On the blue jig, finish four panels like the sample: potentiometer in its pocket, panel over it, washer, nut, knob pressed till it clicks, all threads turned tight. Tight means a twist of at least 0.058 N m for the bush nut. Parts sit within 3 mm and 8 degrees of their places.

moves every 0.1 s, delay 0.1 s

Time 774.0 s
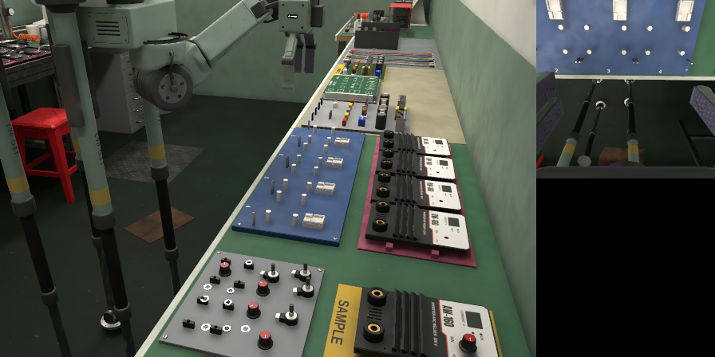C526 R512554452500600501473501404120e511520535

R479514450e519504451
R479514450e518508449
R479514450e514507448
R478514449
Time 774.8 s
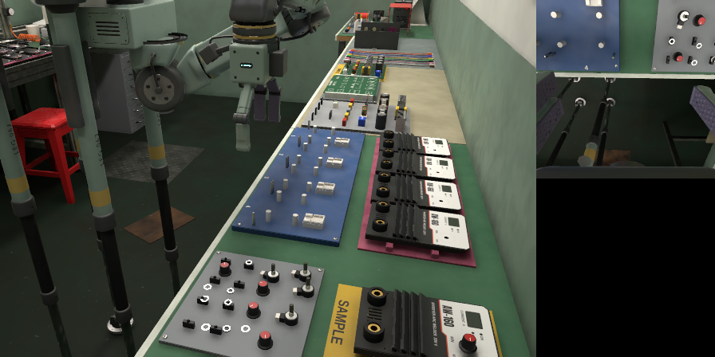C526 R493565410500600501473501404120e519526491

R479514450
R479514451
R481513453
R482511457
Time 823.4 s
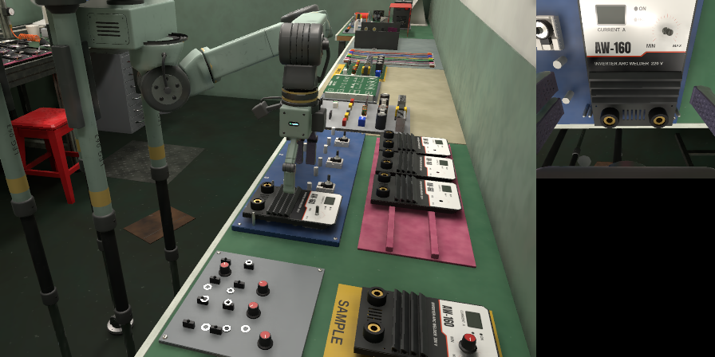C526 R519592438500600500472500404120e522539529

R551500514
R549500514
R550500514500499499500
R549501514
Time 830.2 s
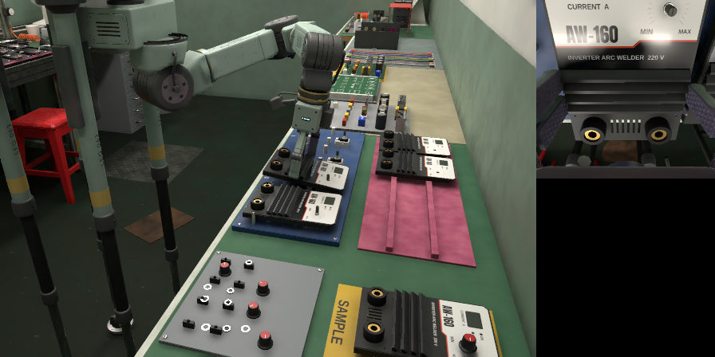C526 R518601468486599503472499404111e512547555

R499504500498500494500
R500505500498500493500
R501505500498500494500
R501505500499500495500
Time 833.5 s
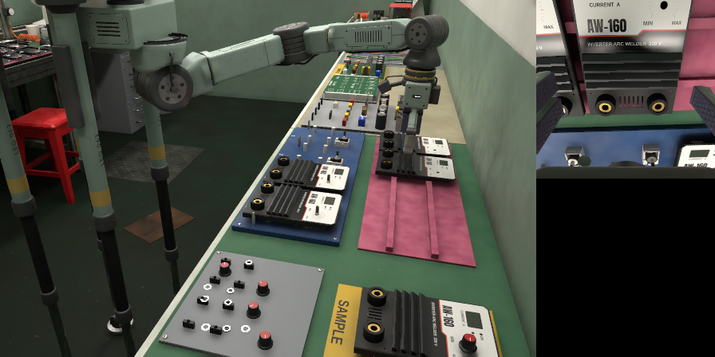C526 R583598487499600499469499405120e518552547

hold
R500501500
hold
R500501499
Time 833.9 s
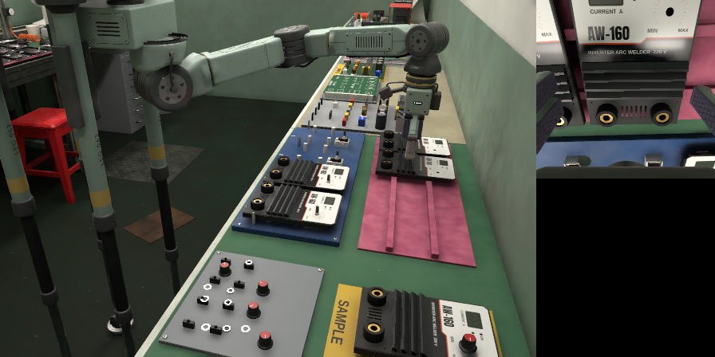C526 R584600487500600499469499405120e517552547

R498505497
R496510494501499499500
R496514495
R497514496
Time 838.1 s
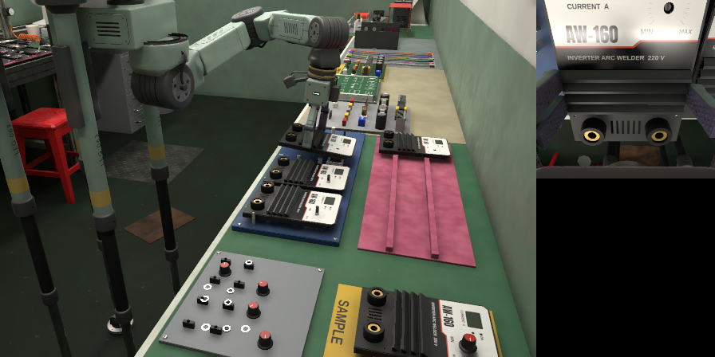C526 R527598500490599503472500404111e489545577

R501504500501499501500
R501503500501500502500
R501503500
R501503500500500502500
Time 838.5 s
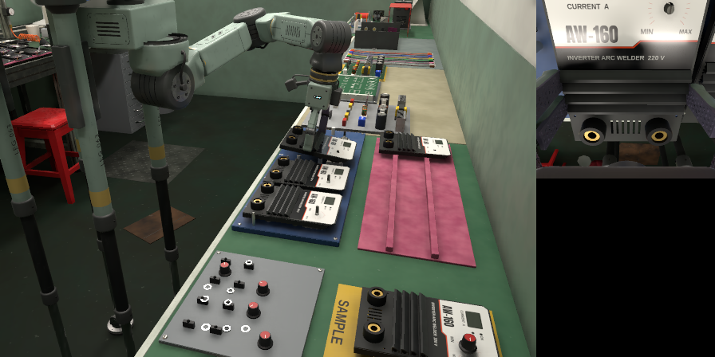C526 R528600500488599504472501404111e490545576

R500502500
R499502500
hold
R498501501
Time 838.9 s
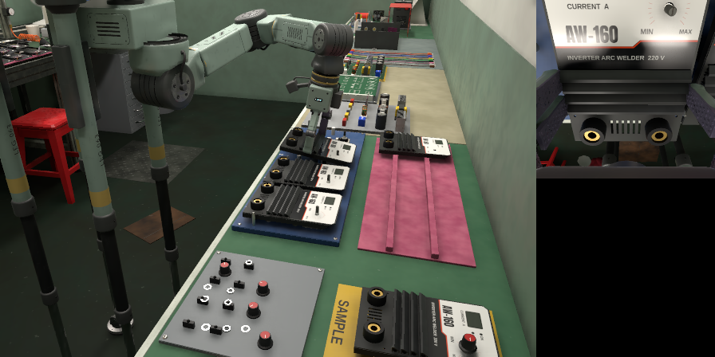C526 R527601500487599504473500404111e491546576

R498501501
R498501501500500498500
R499503500499500495500
R500505500498500493500
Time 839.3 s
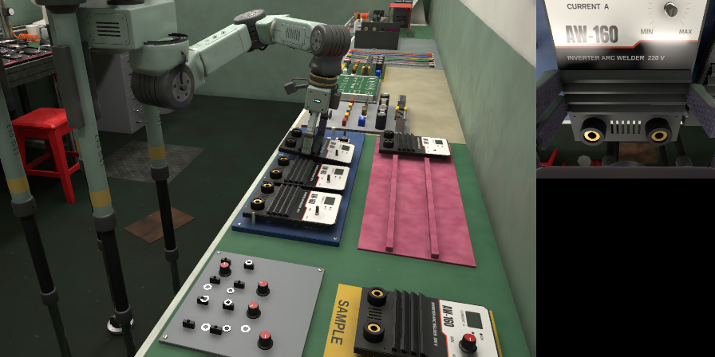C526 R527602500490599503473500404111e489547577

R500505500498500494500
R501504500499500495500
R501505499499500495500
R500504500499500496500
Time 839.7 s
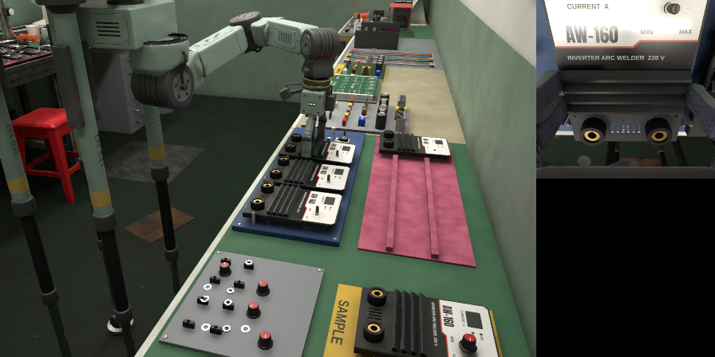C526 R527605500498600501473501404111e486548579

hold
hold
hold
R500501500500500500510
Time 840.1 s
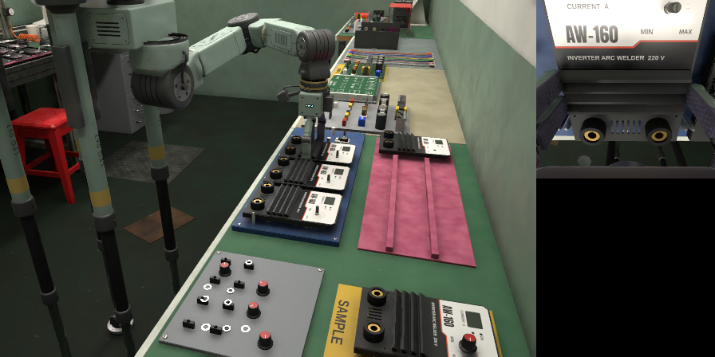C526 R527605500500600500472500404111e485549580

hold
hold
hold
R500494500
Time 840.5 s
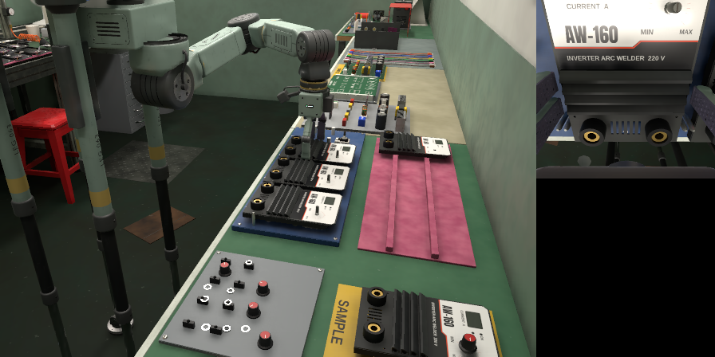C526 R527605500500600500472500404120e485549580

R501482500
R505472502
R514471504
R526478507
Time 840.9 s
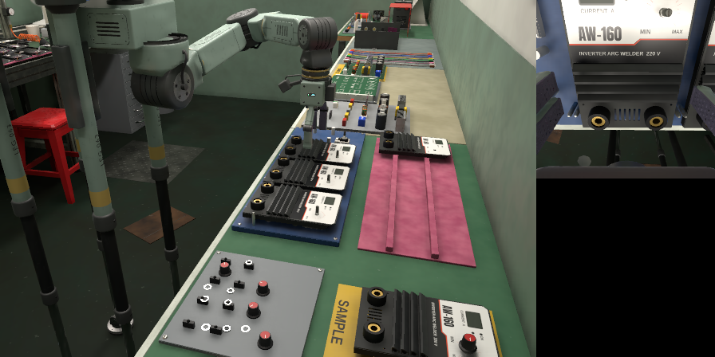C526 R529596501501600500472500404120e485545579

R539487511
R547495514
R550499515
R550500515
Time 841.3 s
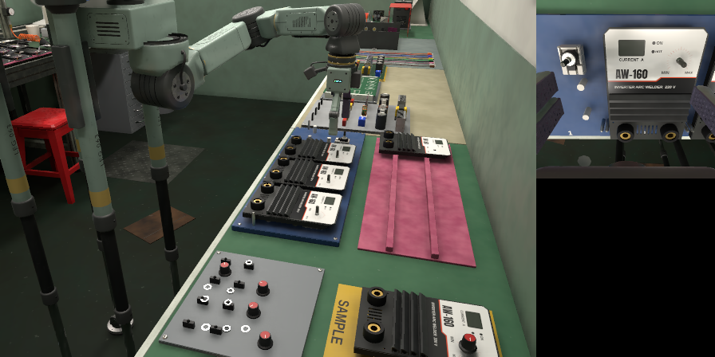C526 R548592506500600500472500404120e491545575

R549501515
R550501515
R550501515
R550501515
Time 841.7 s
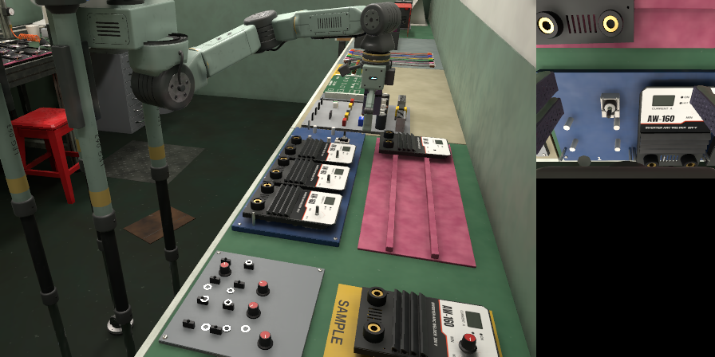C526 R569592512499600500472500404120e500546568

R550501514
R548505514
R540512512
R529517509
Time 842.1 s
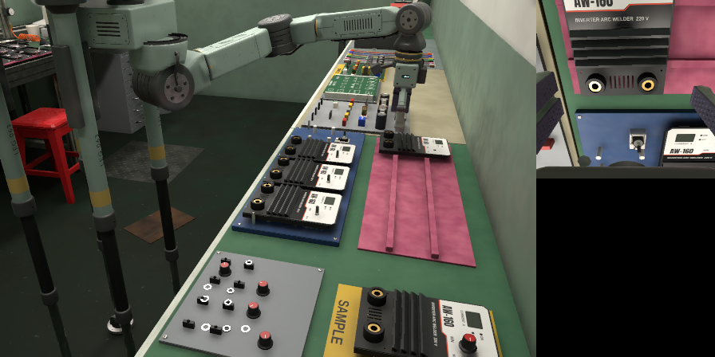C526 R588594518499600500472500404120e509548559

R515518504
R506515501
hold
hold
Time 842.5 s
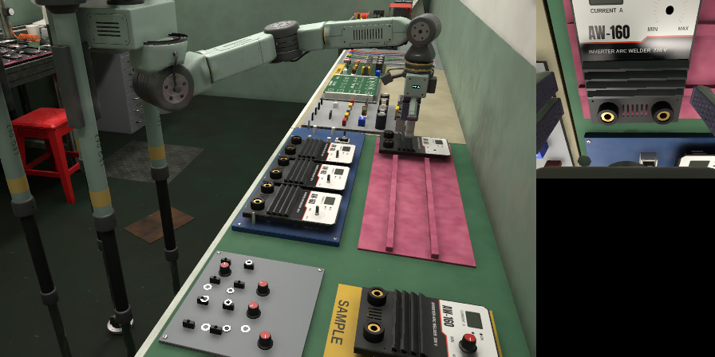C526 R592600519500600500472500404120e511551557

hold
R498506497500499500500
R497511493500498500500
R497514493
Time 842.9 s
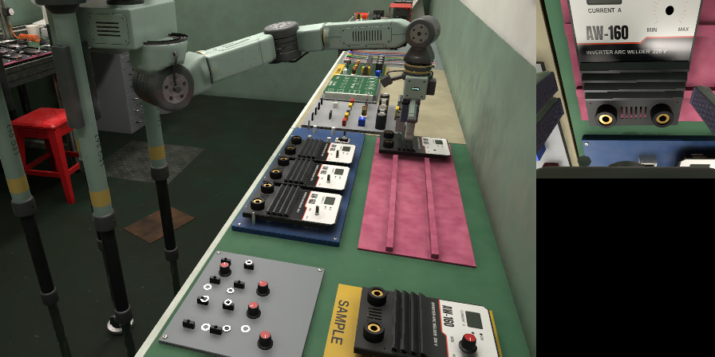C526 R591602517500600500474500404120e511552557

R498513496
R499512499
R500510500
R500506500
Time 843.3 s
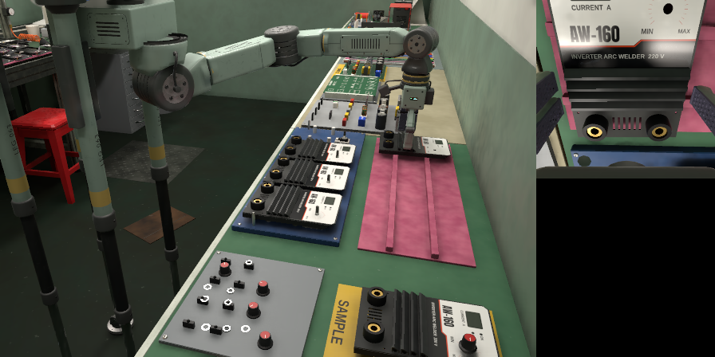C526 R591607516500600500474500403120e511554558

hold
hold
R500500500500500500480
hold
hold
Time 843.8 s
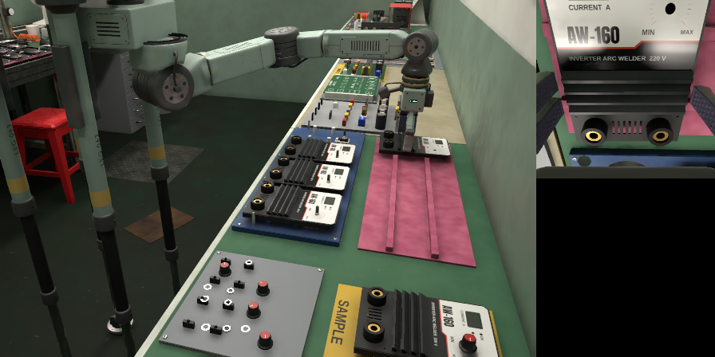C526 R591607516500600500474500403116e511555558

hold
hold
hold
hold
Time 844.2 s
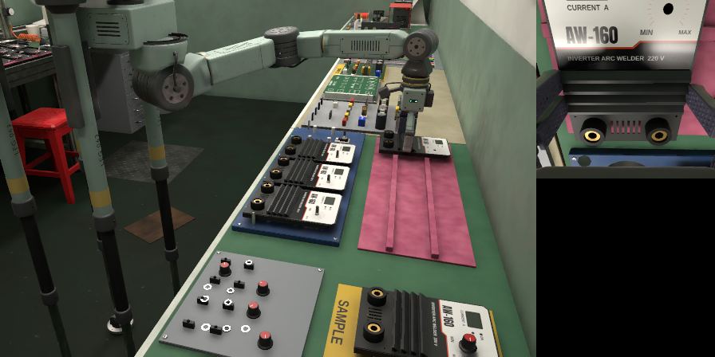C526 R591607516500600500474500403112e511555558

hold
hold
hold
R500486500
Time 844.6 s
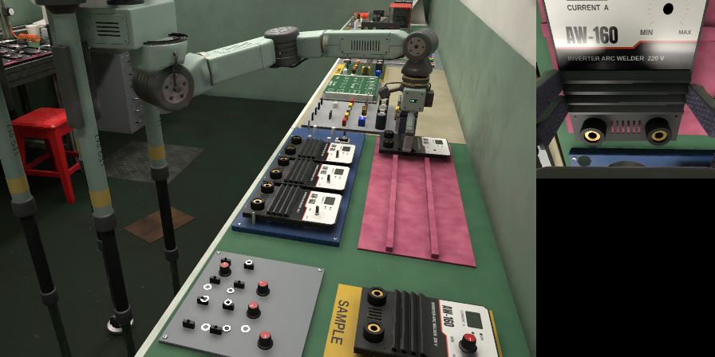C526 R591607516500600500474500403111e511555558

R499472501
R496464500
R491467502
R475478507500500501500
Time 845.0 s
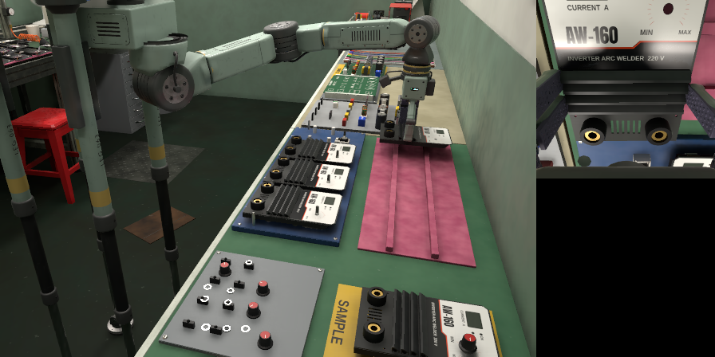C526 R589597517500600500474500403111e510549558

R459487512500500502500
R449494516500500503500
R447497516500501504500
R445500516501501505500
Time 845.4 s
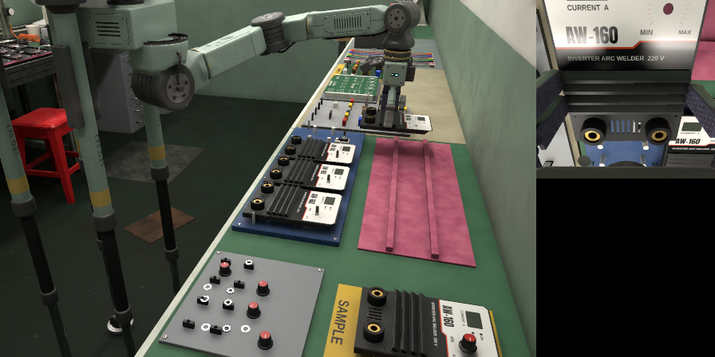C526 R573592522498600501474500403111e497546571

R445500516501501504500e463496527
R445500516501501504500e460497526
R446500516500501504500e460499523
R453504513500500504500
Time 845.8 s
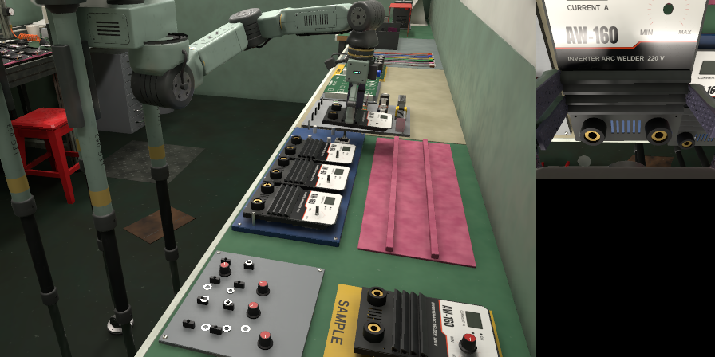C526 R550592529494600503472501404111e480546582

R462508511500500503500
R478511506
R491513503
R499509500
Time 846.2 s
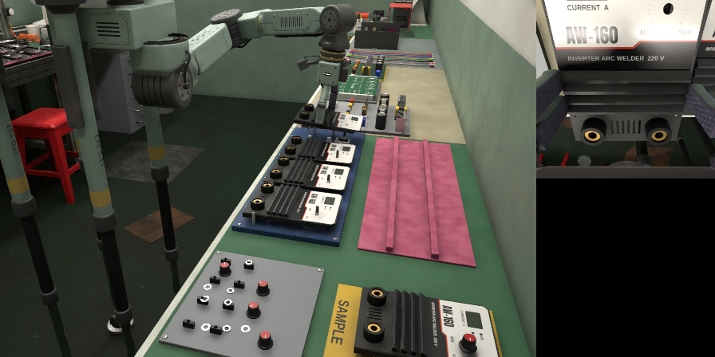C526 R537596533491600503472500404111e472548587

R500503500
hold
hold
hold
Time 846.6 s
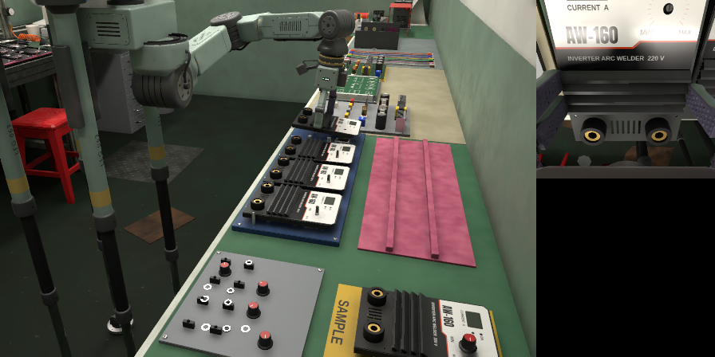C526 R537598533490600503472500404111e472549587

R500501499500501501500
R500502499
R501503499501500501500
R501503500501500502500
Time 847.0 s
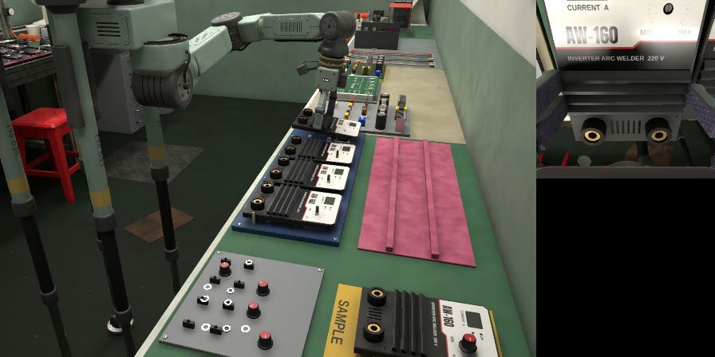C526 R537599532489599503472500404111e473549586

R501503500501500502500
R501503500501500502500
R500503500
R500503500
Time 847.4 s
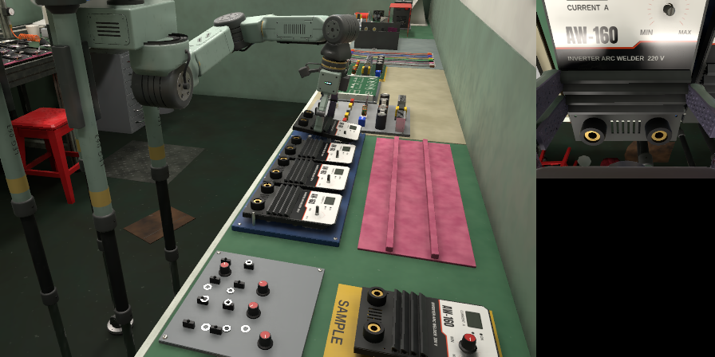C526 R537600532486599504472500404111e475549586

R499502500
hold
R498500501
R497501501
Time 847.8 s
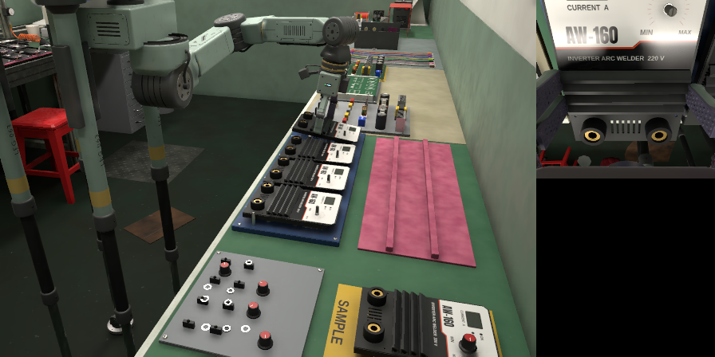C526 R536601532486599504472500404111e475550586

R498502500499500497500
R499504500498500494500
R500505500498500493500
R501505500498500494500
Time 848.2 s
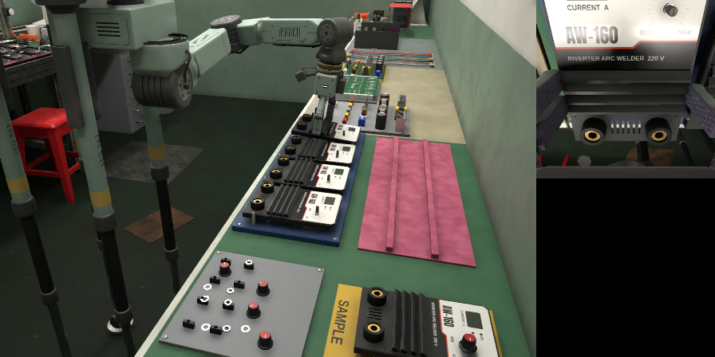C526 R536603532494600502472500404111e470552588

R501505500499500495500
R500505500499500496500
R500503500499500497500
hold
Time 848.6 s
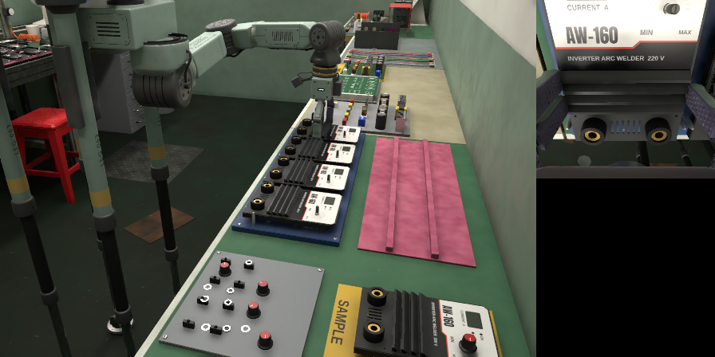C526 R536605532500600500472500404111e467554589

hold
R500501500500500500510
hold
hold
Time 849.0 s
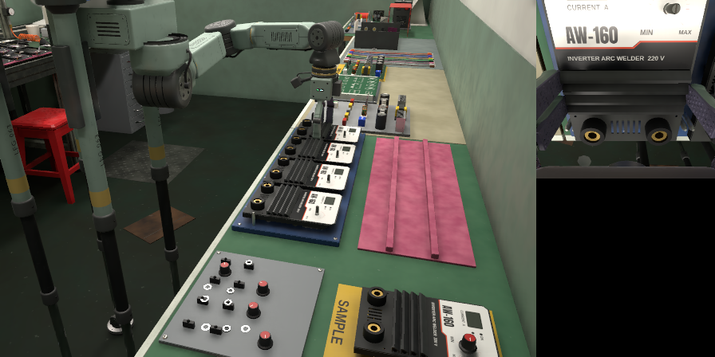C526 R536605532500600500472500404117e467554589

hold
R500498500
R500488499
R499475498500500500460
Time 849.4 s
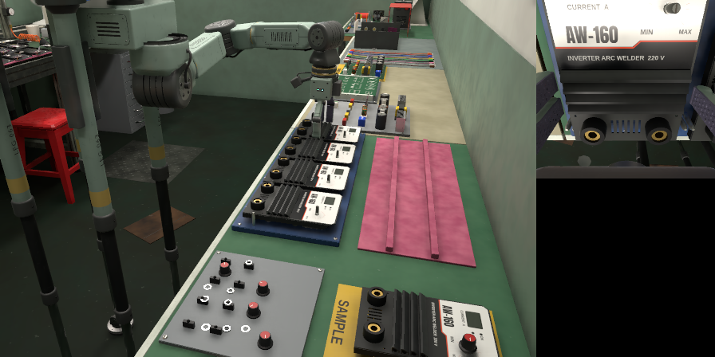C526 R536603532500600500472500404120e467553589

R496470489500500500460
R492474478500500501460
R487484464500500501460
R483493455500500500460
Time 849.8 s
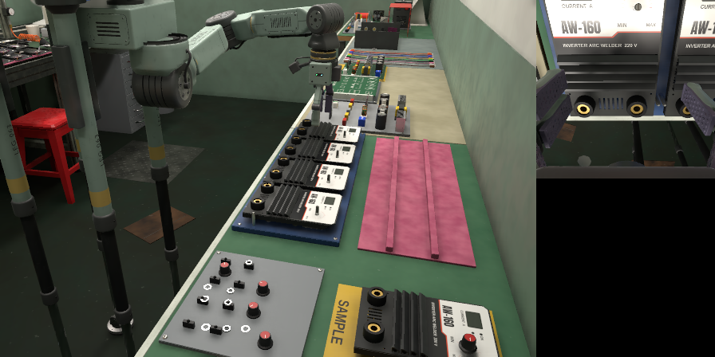C526 R533593524499600500472500404098e471547587

R482498450500500500460e522487488
R482500450499500500460e524486485
R482500450499500500460
R481500448499500500460
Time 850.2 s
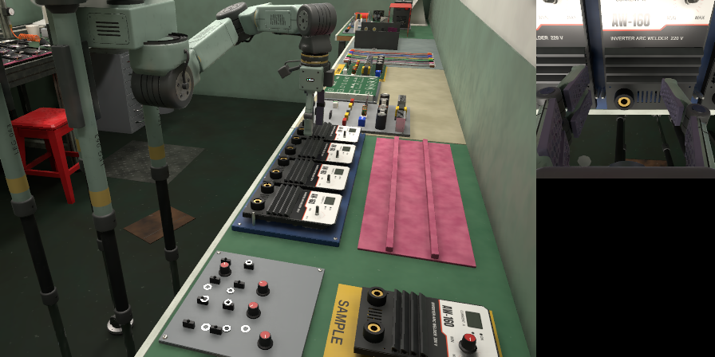C526 R525592503500600500472500404061e481541581

R481500448500500500460
R482500450500500500466
R482500449e532484468
R482500448e536492464
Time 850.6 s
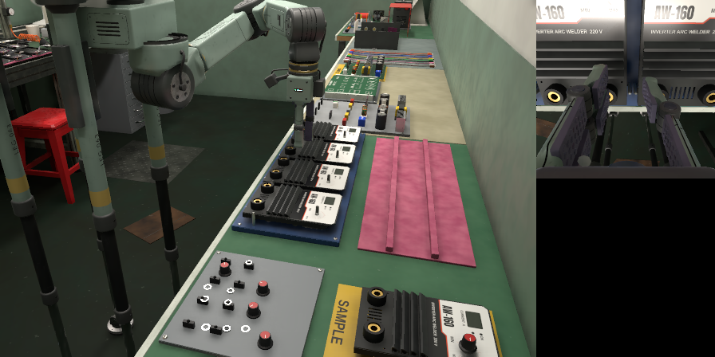C526 R517592481500600501472501404025e495535568

R482500448e540502461
R482500450
R481501449e535501454
R481501449e534506450
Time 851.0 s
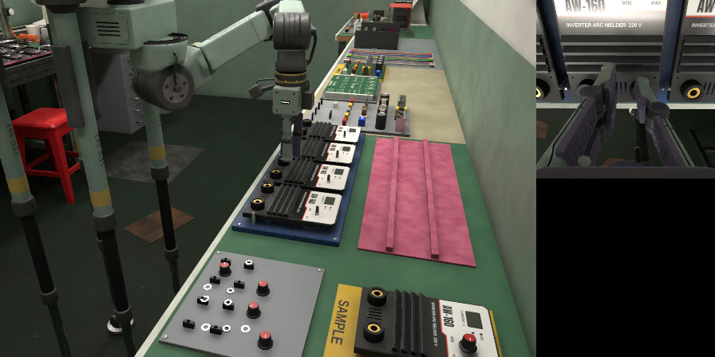C526 R510592460500600501472501404018e510534550

R482500449e529504448
R482500448e523498446
R482500448e522506443
R482500450e518508444
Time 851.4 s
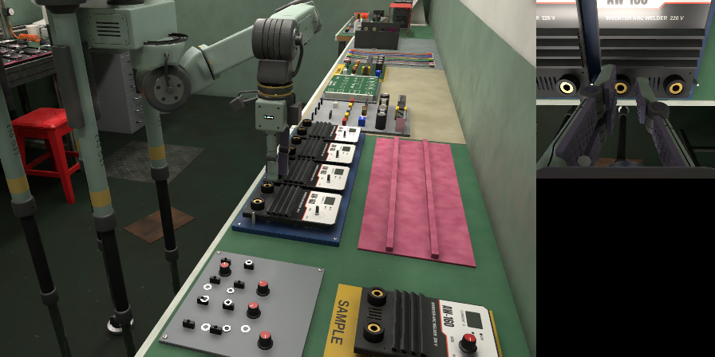C526 R502592438500600501472501404018e521535526

R482500449
R481500449499500500500
R481500449
R482500450
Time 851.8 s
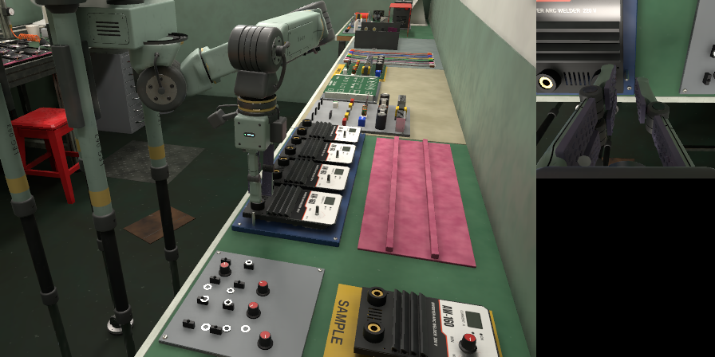C526 R493592414500600501472501404018e524535502

R482500449
R482500449
R482500448
R482500449
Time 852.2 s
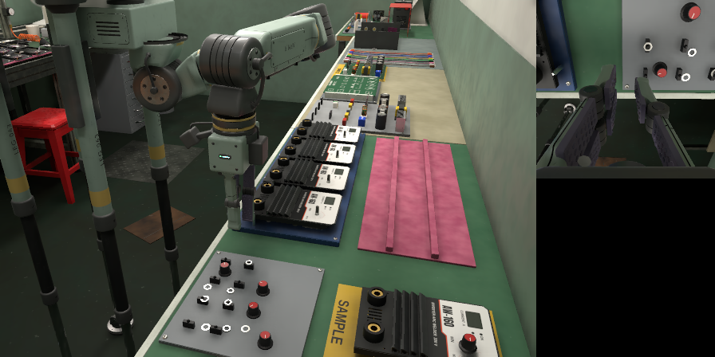C526 R486592396500600501472501404018e520534479

R482501450
R483505452
R487514460
R491523471
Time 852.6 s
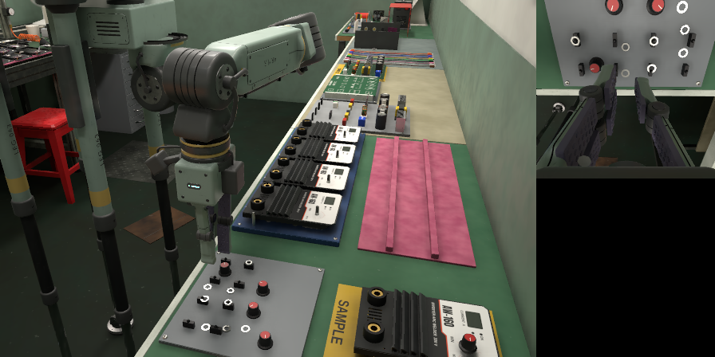C526 R478596375500600501472501404018e512537459

R496523484
R499519494
R501511499
hold
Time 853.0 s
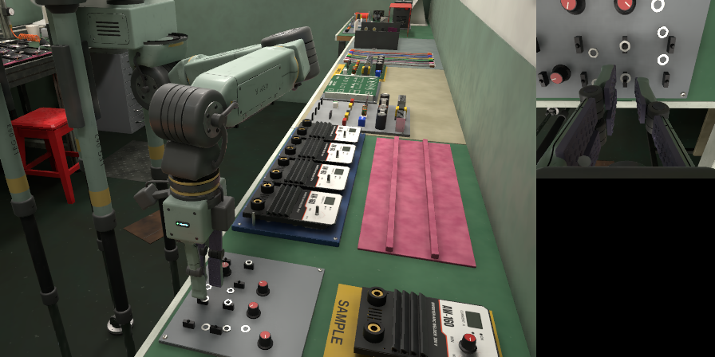C526 R477603372500600500472500404018e511541455

hold
R500506500
R500511500
R500512501
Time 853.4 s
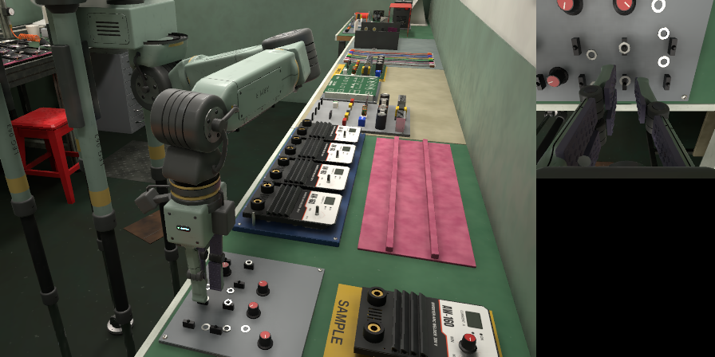C526 R477605372500600500472500404018e512542455

R500508501
R500504500
hold
hold
